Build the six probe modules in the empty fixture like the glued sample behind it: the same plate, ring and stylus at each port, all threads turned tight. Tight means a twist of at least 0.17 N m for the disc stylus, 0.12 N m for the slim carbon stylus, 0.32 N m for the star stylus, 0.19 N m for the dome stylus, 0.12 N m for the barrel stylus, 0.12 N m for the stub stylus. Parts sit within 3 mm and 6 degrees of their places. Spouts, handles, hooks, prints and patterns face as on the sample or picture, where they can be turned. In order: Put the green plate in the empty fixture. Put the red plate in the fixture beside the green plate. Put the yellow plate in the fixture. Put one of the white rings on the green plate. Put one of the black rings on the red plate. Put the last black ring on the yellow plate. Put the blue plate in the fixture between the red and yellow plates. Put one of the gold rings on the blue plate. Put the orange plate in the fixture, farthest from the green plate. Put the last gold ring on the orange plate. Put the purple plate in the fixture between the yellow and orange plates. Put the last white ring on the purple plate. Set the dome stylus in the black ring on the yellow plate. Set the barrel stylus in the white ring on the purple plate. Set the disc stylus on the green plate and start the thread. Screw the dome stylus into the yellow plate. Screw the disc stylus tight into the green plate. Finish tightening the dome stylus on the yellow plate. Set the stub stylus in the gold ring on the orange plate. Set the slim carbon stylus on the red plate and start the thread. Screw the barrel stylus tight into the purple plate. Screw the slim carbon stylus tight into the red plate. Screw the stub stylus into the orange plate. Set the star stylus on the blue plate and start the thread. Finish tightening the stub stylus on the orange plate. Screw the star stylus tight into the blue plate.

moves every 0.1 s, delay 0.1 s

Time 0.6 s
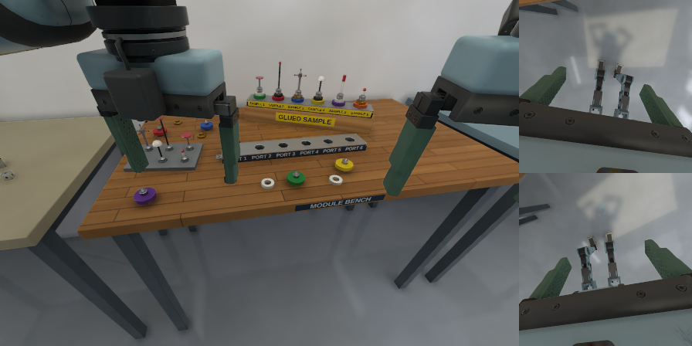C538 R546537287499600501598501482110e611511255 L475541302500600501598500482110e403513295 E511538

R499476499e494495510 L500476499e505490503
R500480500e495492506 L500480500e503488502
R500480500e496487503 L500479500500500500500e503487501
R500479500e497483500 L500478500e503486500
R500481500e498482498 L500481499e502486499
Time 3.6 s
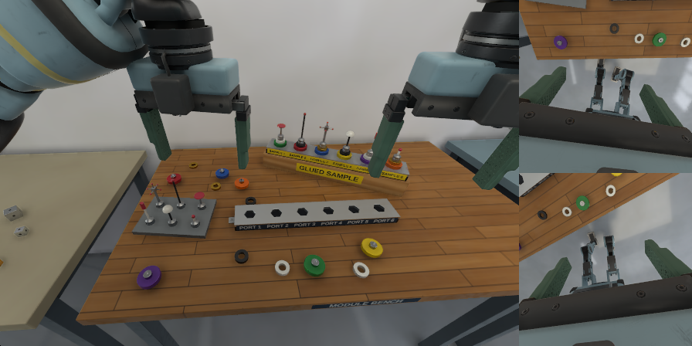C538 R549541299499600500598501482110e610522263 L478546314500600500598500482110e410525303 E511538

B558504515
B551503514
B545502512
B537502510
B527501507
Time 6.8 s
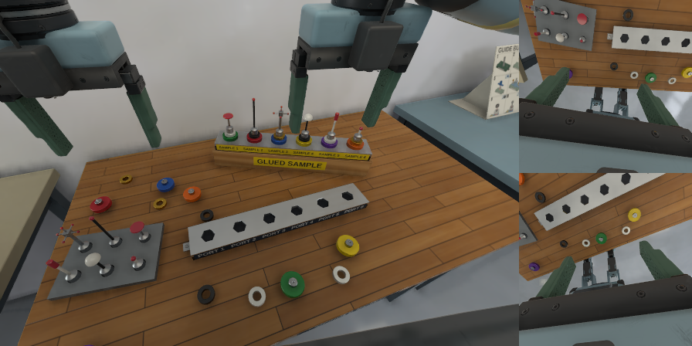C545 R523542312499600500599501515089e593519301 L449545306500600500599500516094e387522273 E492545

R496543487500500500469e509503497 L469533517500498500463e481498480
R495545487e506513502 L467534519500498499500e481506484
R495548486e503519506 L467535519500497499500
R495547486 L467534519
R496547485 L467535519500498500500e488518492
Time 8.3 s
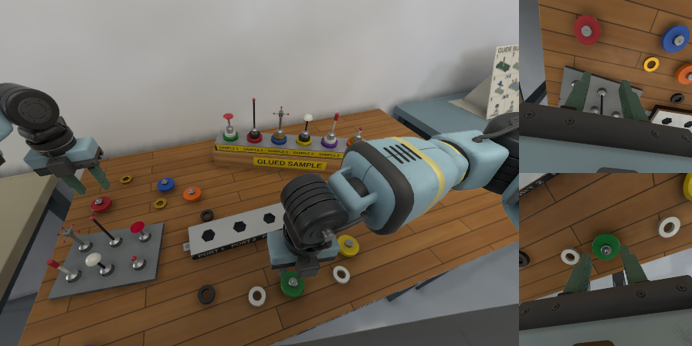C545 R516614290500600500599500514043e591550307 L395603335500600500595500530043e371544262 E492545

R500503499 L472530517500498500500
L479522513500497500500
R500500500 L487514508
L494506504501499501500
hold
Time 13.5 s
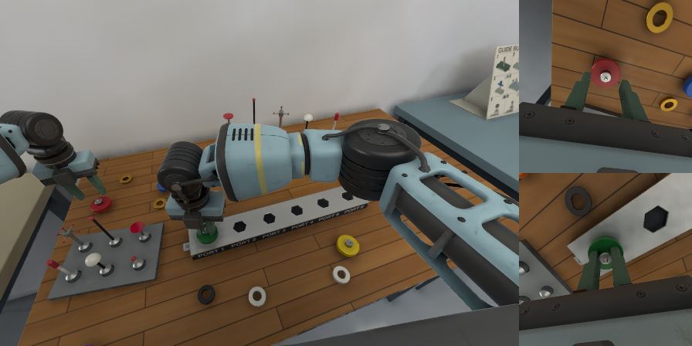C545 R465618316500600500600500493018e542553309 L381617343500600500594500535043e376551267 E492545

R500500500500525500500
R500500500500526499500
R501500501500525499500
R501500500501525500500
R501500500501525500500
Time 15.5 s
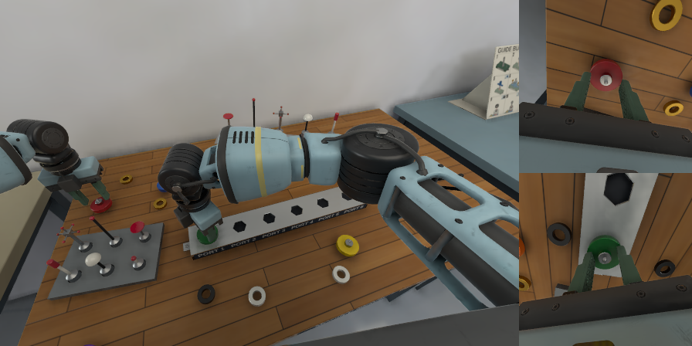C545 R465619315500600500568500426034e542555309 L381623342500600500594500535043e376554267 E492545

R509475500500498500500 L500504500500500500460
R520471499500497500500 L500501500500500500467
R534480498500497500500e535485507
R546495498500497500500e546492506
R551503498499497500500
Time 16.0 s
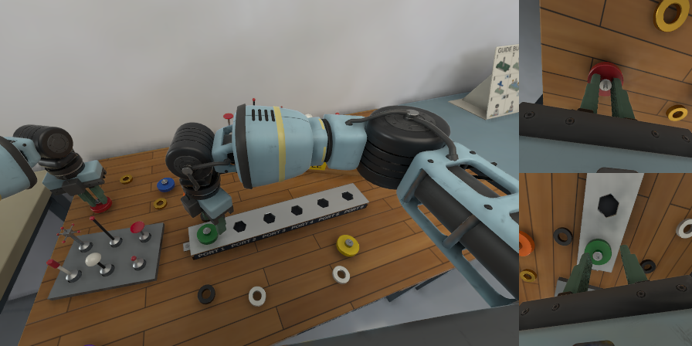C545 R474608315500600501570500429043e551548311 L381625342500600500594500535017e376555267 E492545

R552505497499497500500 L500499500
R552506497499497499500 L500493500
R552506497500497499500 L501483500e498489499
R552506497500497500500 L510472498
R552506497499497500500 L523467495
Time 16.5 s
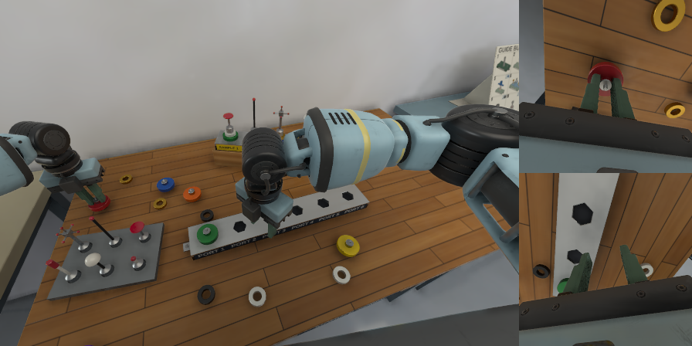C545 R503611314500600501574500433043e580548310 L382622342500600500594500535017e376553266 E492545

R552506497499497499500 L537476492
R551505498500497499500 L547487490
R552506498500497500500e546498475 L552495489e504495505
R552506497499497500500 L554497489
R549505497499497500500 L555497488
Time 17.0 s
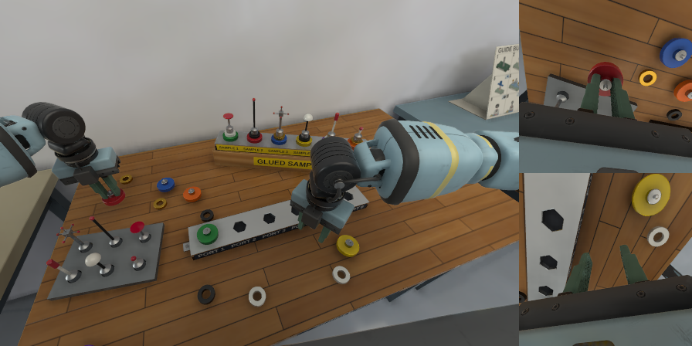C545 R531614312500600500578500438043e607549299 L402611338500600500594500535017e375548266 E492545

R544505498500497499500 L554497489
R533504498500497499500 L553497489e516498516
R521502499500497500500 L553498489e519497517
R510501500 L553497489e521498518
L554497489e524499519
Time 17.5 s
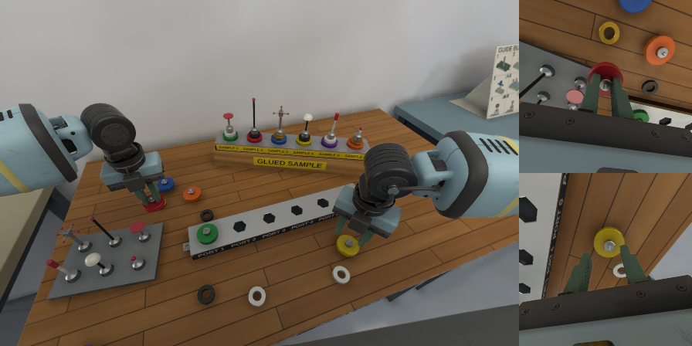C545 R552616312500600500582500442043e624549285 L432610332500600500594500535017e382547274 E492545

L553498489e527500520
L553497490e530499520
L553498489499500500500e533500520
L554496489e535499519
L550496490e534499516
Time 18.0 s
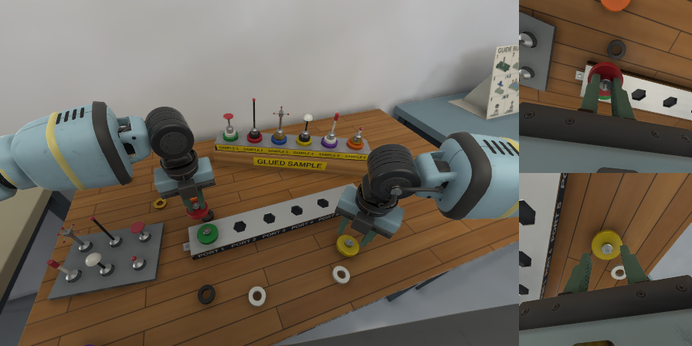C545 R553616312500600500582500443043e624549284 L462608326500600500594500535017e398547285 E492545

L546497490e532499513
L535498493
R500500500 L522499496
L510500498
L503500499
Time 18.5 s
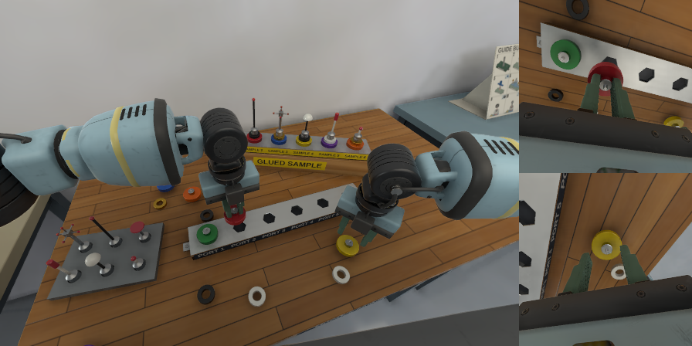C545 R553616311500600500582500443043e624549284 L484607322500600500594500535017e414546291 E492545

hold
hold
L499505501
L499511502
L499518503
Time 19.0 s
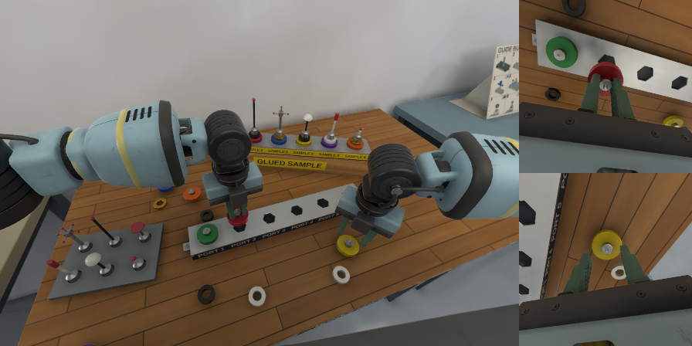C545 R553616312500600500582500443043e624549284 L484609322500600500594500535017e414547291 E492545

L500522503
L500519502
L500514501
L500510501
L500508501500499500500
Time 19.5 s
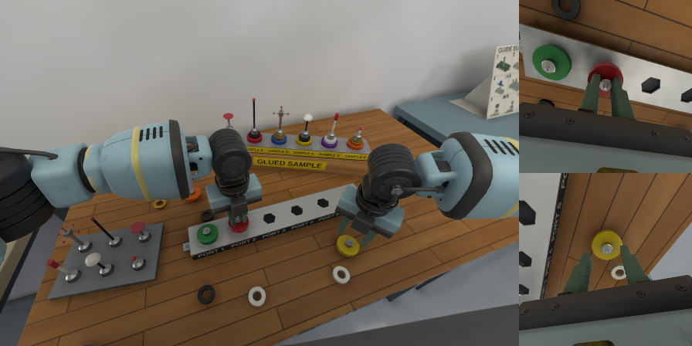C545 R553616311500600500582500443043e624549284 L484618323500600500594500535017e415552291 E492545

L500505500500491500500
L500505500500482500500e499501500
L499504500500478500500e499500500
L499503500500477500500e500501500
L499499500500477500500
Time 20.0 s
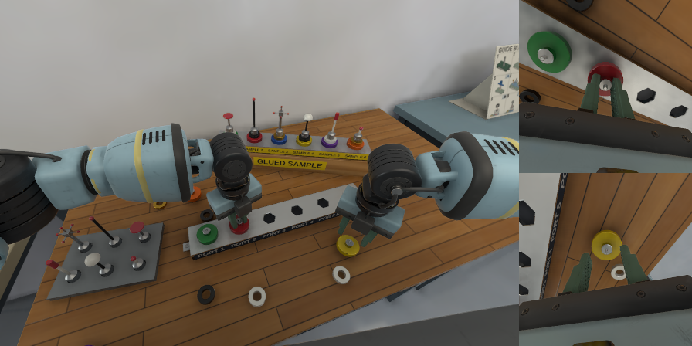C545 R553616311500600500582500443043e624549284 L485620323500600500582500557017e415553291 E492545

L499499500500475500500
L499499500500475500500
L499500501500475500500
L499500500500475500500
L500500500500475500500
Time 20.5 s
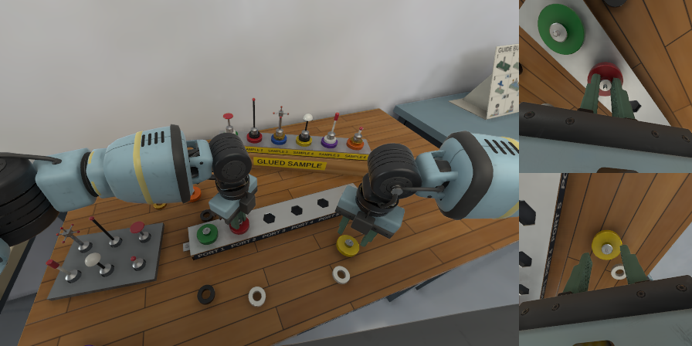C545 R553616311500600500582500443043e624549284 L484620323500600500551500586017e415554291 E492545

L500500500499475500500e501498500
L500500500499477500500
L500501500
L500502500500498500500
L500503500
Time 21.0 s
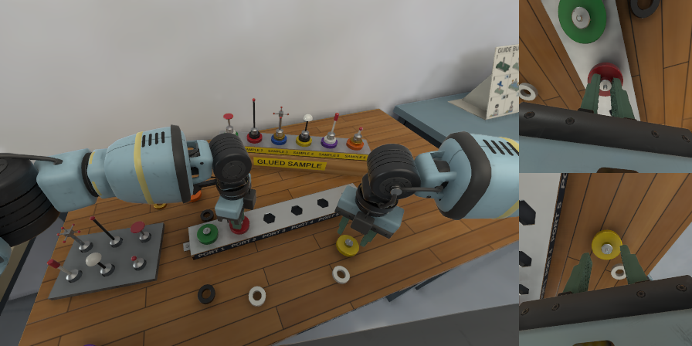C545 R553616312500600500582500443043e624549285 L484620323500600500522500597017e415555291 E492545

L500502500500501500500
hold
hold
L500501500500502500517
hold
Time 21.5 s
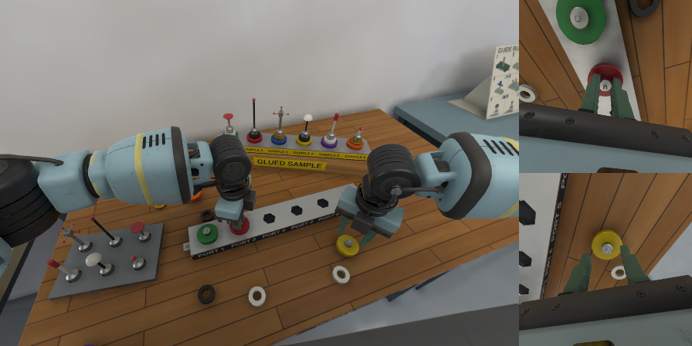C545 R553616312500600500582500443043e624549285 L484621323500600500524500597017e415555291 E492545

L500502500
L500500500
L500494500
L501486499500502500521
L503478491500509500500
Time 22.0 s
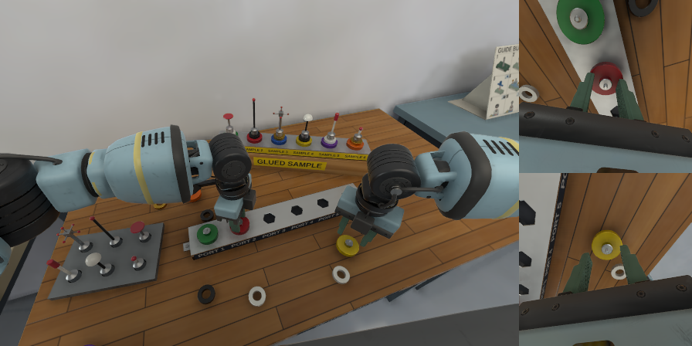C545 R553616312500600500582500443043e624549284 L484619323500600500525500597041e415555291 E492545

L505475480500516500500
L509488467500518500500
L513505457500518501500e501500501
L514515454500519501500e505505502
L514517454500519500500e507508501
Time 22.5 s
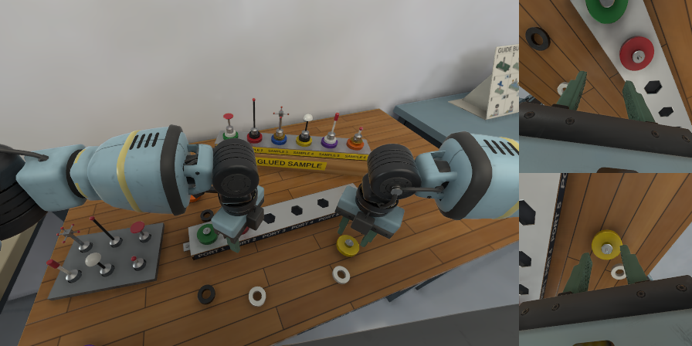C545 R553616311500600500582500443043e624549284 L489614307500600500553500585055e414551291 E492545

L513516455500519500500e509509501
L512514460500518500500e511509502
L509512470499518500500e510507502
L506507482499518500500
L502503492500511500500
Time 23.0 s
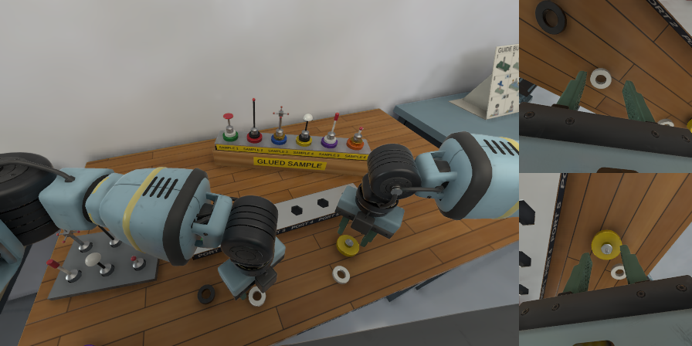C545 R553616312500600500582500443043e624549284 L496621287500600500579500561055e419555292 E492545

hold
L500500500
hold
hold
R500504499 L501504499
R500509498 L502510498
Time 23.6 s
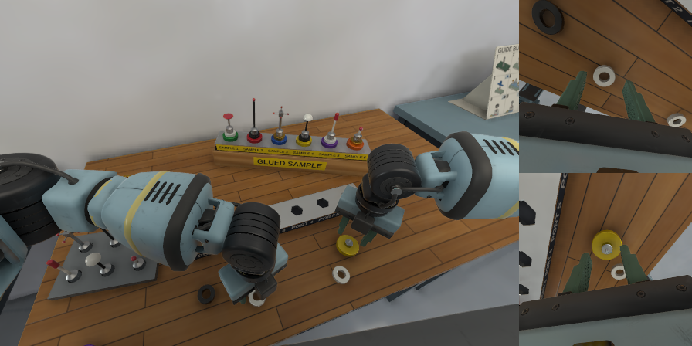C545 R553616312500600500582500443043e624549284 L496622285500600500583500556055e420555292 E492545

R501514498 L502515497
R501517499 L501518497
R500514500 L501515498
R500509500 L500510499
R500504500 L500505500
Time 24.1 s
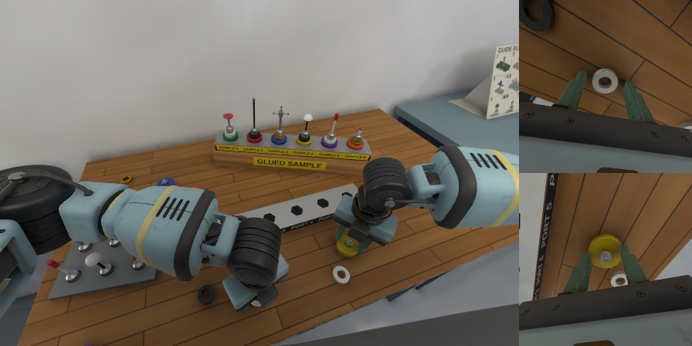C545 R553624311500600500582500443043e624552285 L497630284500600500583500556055e422560292 E492545

hold
hold
R500501499499500499460 L500500500499500500460
R500501499499500499460 L500500500499500500460
R500501500500500500460 L500500500500500500460
R501501500500500500471 L500500500500500500462
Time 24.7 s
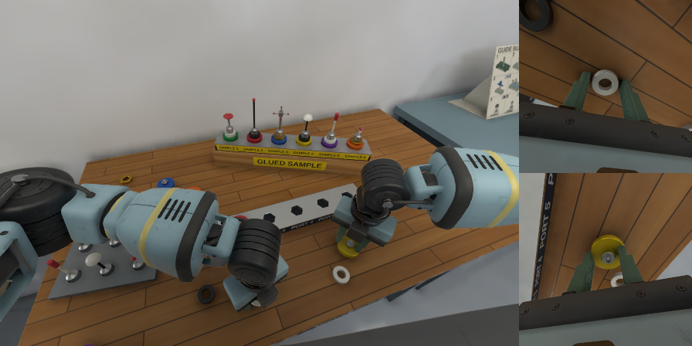C545 R553624311500600500582500443030e623552285 L497631284500600500583501556037e422561292 E492545

hold
hold
R501500500 L500499500
R501494500 L500493500
R499486501 L499486501
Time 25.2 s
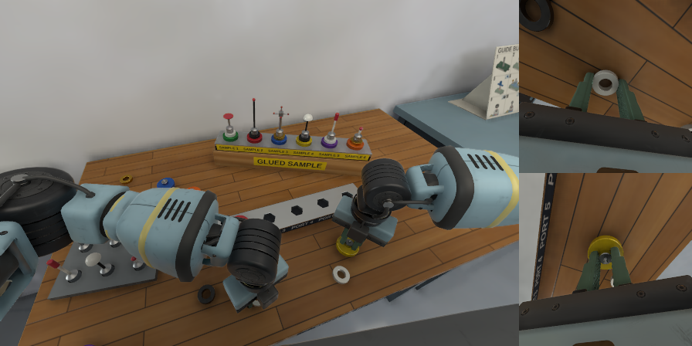C545 R553624311500600500582500443017e624552285 L497630284500600499583501556035e422561292 E492545

R494474505 L495477505
R488468509e492485510 L489471511e486479500
R477473519e481486520 L480474521e478478497
R467483527e470492528 L473481529
R462489531e463496530 L469486532
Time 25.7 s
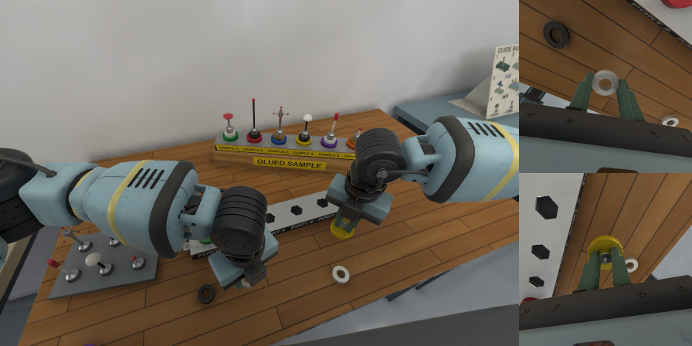C545 R545611317500600500582500443017e619547290 L490617291500600500583500556035e415553292 E492545

R462492532e462497527 L468487533
R464493530e463497523 L468488534501500500500
R468495526e467498518 L469489533
R476496520 L471489531
R485497513 L474490528
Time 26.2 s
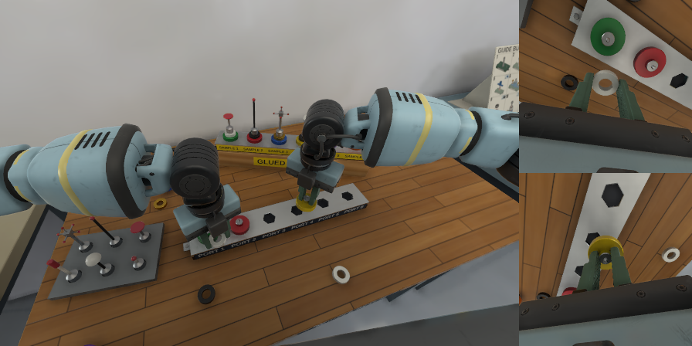C545 R526607333501600499582499443017e599545304 L473611309500600500583500556035e401547286 E492545

R494499506 L481493520500500500500
L488496513
L495498506
hold
hold
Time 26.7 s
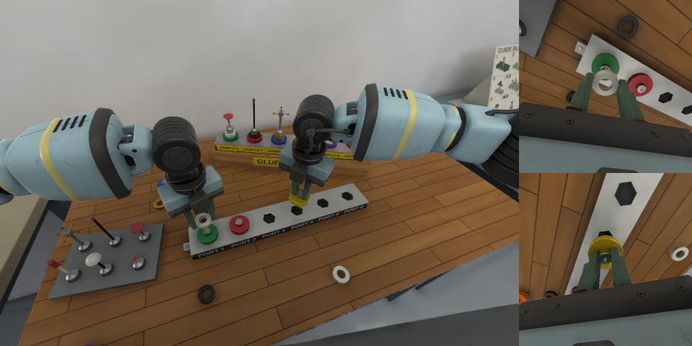C545 R524606335500600500582500443017e595545306 L465608317500600500583500556035e396546284 E492545

hold
R500508500 L500506500
R500517500 L500513500
R501523500 L500520500
R501522500 L501522500
R501518499 L500519500
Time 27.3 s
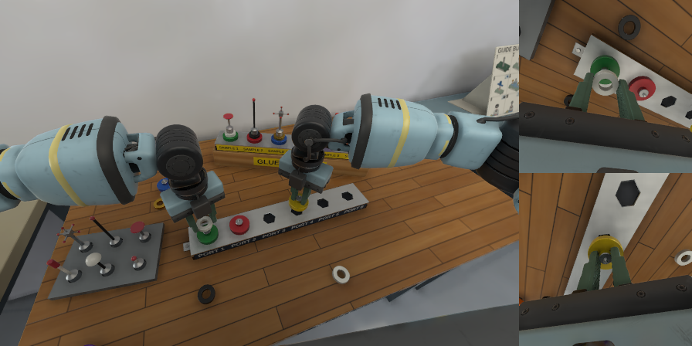C545 R524613335500600500582499443017e594548306 L465613317500600500583500556035e396549284 E492545

R500511500501498500500 L500513500
R500505500500491500500 L500509500e500501500
R500505500500482500500 L500509500500500500516
R500505500500478500500 L500505501
R500504499499477500500
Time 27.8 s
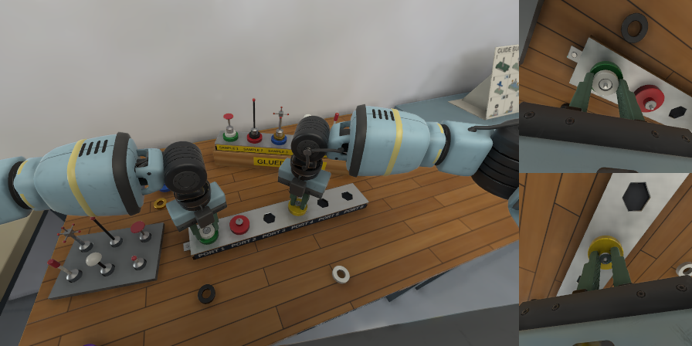C545 R524617336500600500589500454017e594551306 L465620317500600500583500556036e397552284 E492545

R501505499499477500500
R500505499500477500500 L500498501
R500505499499477500500 L500492501
R501505499499477500500e499498501 L499485503500500500504
R501504499499477500500 L496483515
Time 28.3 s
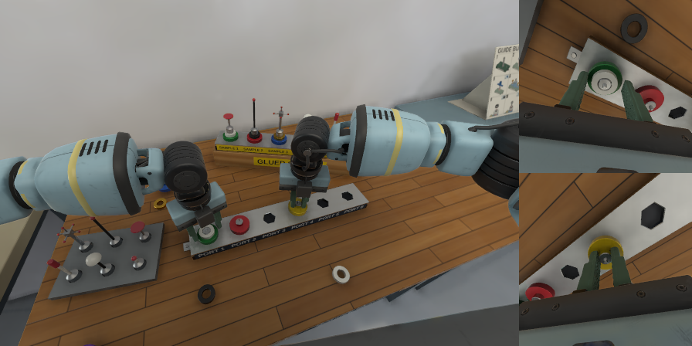C545 R524617336500600500600500495017e594550306 L465619317500600500583500556051e397552284 E492545

R501504499499477500500 L493489528
R501503499499477500500 L492505537
R501502499499479500500 L491518539e513508506
R501502499500489499500 L492519530e512508505
R501503499500499499500 L495513519501500500500e508506503
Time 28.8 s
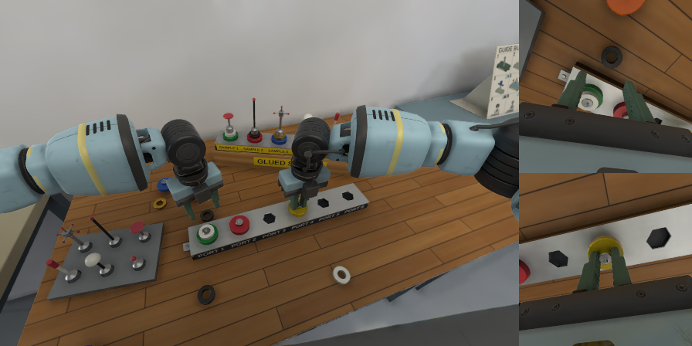C545 R524618335499600500594501535018e594550305 L461618332500600499583501556055e401551286 E492545

L498507510
hold
hold
hold
hold
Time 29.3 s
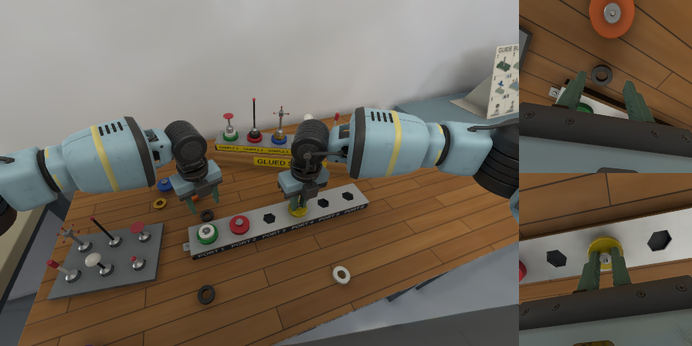C545 R524619335500600501594500535017e594550306 L460622337500600500583500556055e403553287 E492545

R501501499499501500517 L500505498
R501502499 L500511496
R501502499500500499500 L499516495
R500500500 L499518496
R500493500 L500516498500500499500
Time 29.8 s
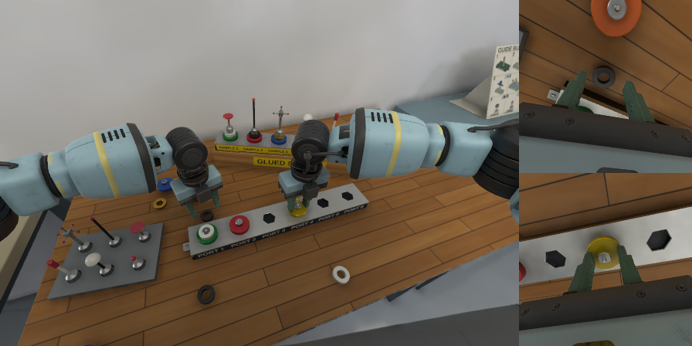C545 R524619335500600500594500535034e594550306 L460626336500600500583500556055e403555287 E492545

R501483498 L500511499500500499460
R506473490 L500504500500500500460
R513469480 L501501500500500500460
R522478469 L501500500500500500460
R528492459
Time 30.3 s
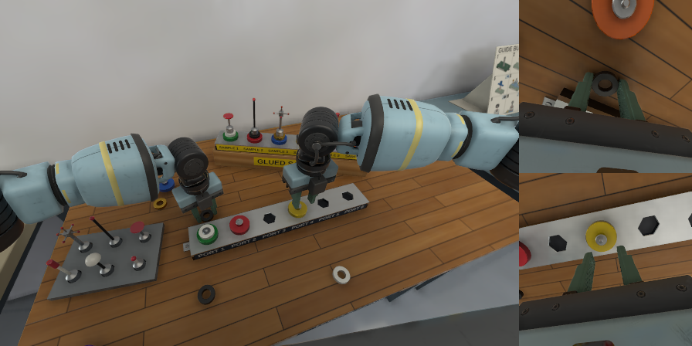C545 R527609331500600501594499535034e599545304 L460631335500600500583500556036e403558286 E492545

R530499457e537497477
R528500459e533497477 L500499500
R521501469499500500500 L500493500
R513501480 L501485499
R506500491 L508473496e500483502
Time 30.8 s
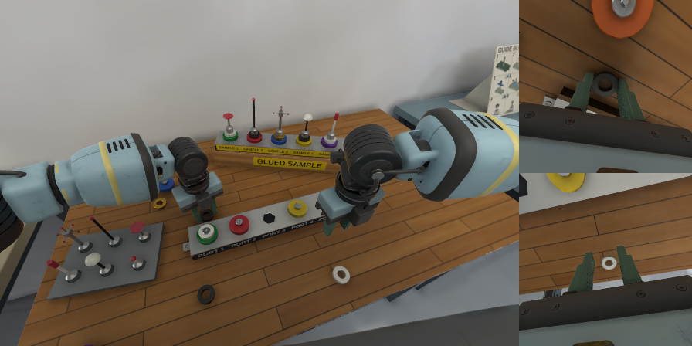C545 R541607310500600501594500535034e616544292 L460630335500600500583500556036e403558286 E492545

L516467492
L528468486
L537474481
L539479481
L537483482
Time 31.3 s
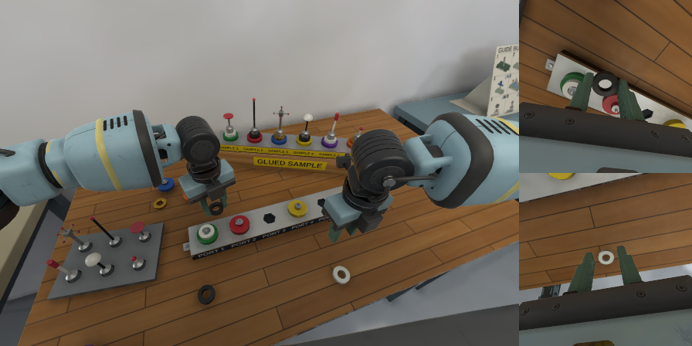C545 R543607307500600500594500535034e618544291 L472614329500600500583500556036e407550289 E492545

R500500500 L527487487
L517492492e512492504
L508497496e506495502
hold
R500500500
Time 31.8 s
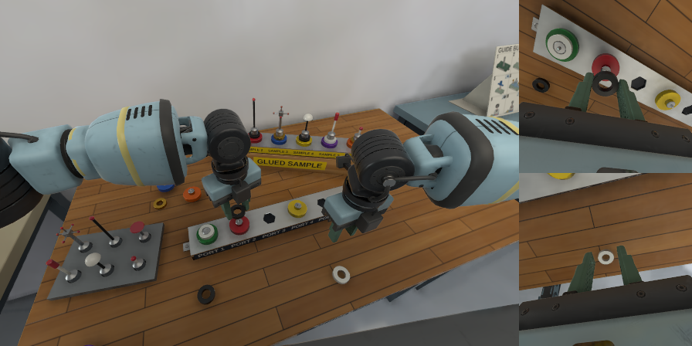C545 R543607307500600500594500535034e618544291 L484608323500600500583500556036e415546291 E492545

L500500500
hold
L500506500
L500512500
L500518501
L500521501
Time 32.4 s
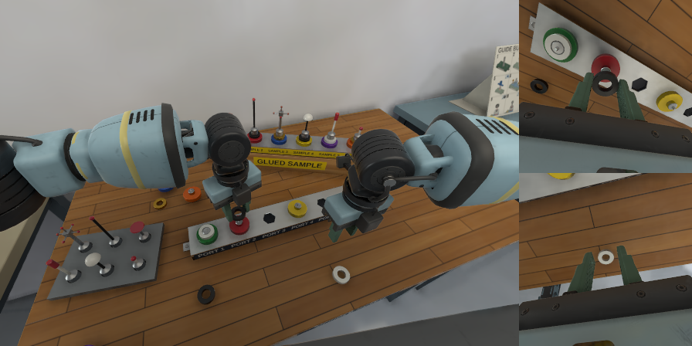C545 R543607307500600500594500535034e618544291 L485610323500600500583500556036e415548291 E492545

L500519500
L500513500
L500509500
L500507500500500500515
L500505500
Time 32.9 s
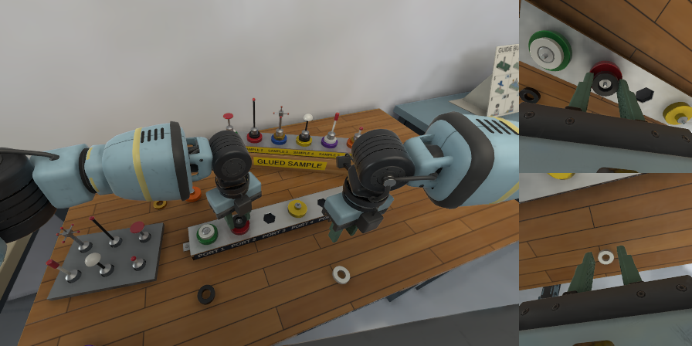C545 R543607307500600500594500535034e618544291 L485619323500600500583500556036e415553291 E492545

hold
hold
L500499500
L500493500
R499500499500500500521 L498486501
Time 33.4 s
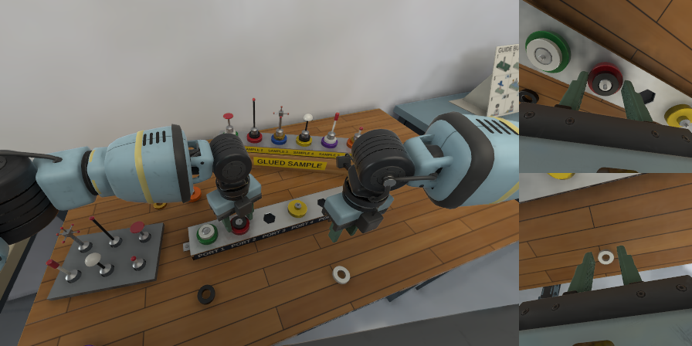C545 R543607307500600500594500535034e618544291 L485620323500600500583500556051e415553291 E492545

R492501497 L492477505
R483503495 L484473511e490482498
R469506492 L471484519
R458508488 L462497524500500500492
R451509486e454504528 L458504526
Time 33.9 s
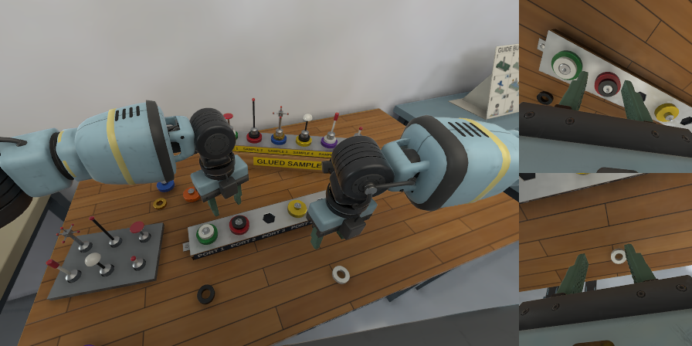C545 R533609304500600500594500535055e611545296 L475610330500600500583500556050e410547290 E492545

R449509485e449504526 L458505527
R448509484e446506523 L459506527
R448509484e445508518 L459507526
R448509485 L458506527
R448509485501500501500 L459506527
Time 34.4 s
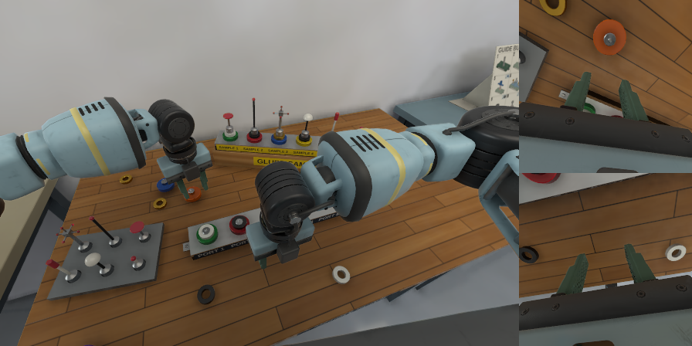C545 R504614296501600500594499535055e582548310 L452613344500600500583500556043e402549287 E492545

R449510485 L459507526
R448509485 L459506527
R450509485 L462506525
R455508486 L466506522
R466506490 L475504517
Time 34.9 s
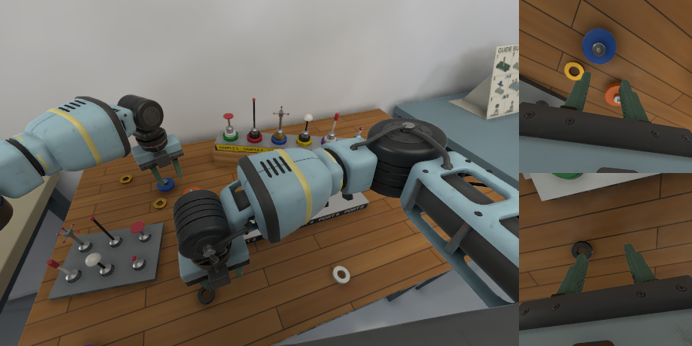C545 R476619287501600500594499535055e552554311 L430617358500600499583500556043e403552287 E492545

R478504494 L485503511
R490502497 L493501505
hold
L500499501501500500500
hold
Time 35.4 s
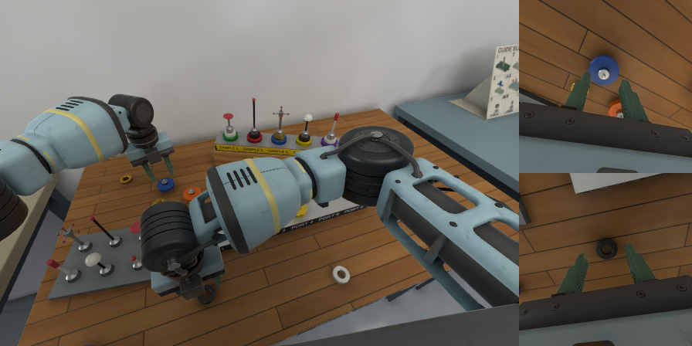C545 R468620285500600500594500535055e541556309 L423618362500600499583500556043e406554288 E492545

hold
R501504499
R502509498
R502515497
R502518497
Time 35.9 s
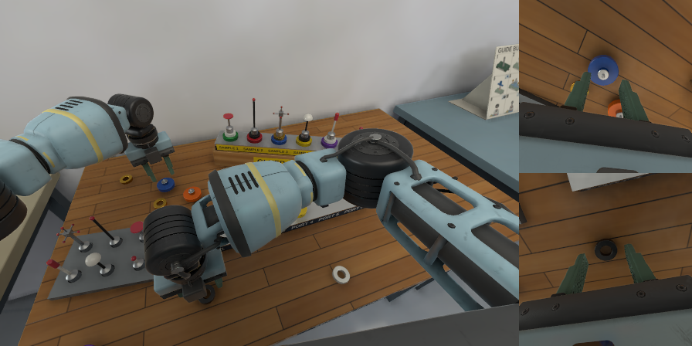C545 R469623284500600500594500535055e541557309 L423618362500600500583500556043e405553288 E492545

R501516498
R500510499
R500505500
hold
R500500500
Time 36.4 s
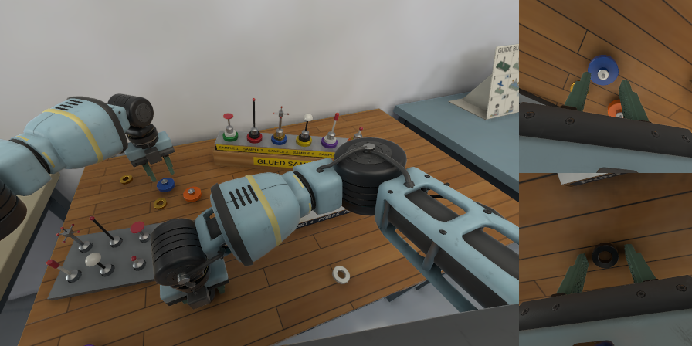C545 R469629283500600500594500535055e541561308 L423618362500600500583500556043e405553288 E492545

R500500500500500500460
R500500500500500500460
R500500500500500500460
R500500500500500500463
R500498500
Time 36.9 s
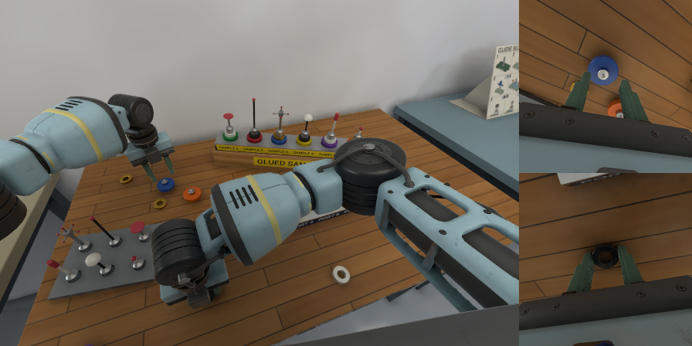C545 R469629283500600500594500535036e541561308 L423618362500600500583500556043e405553288 E492545

R500492500
R501485501
R507476507
R516471515
R526475525
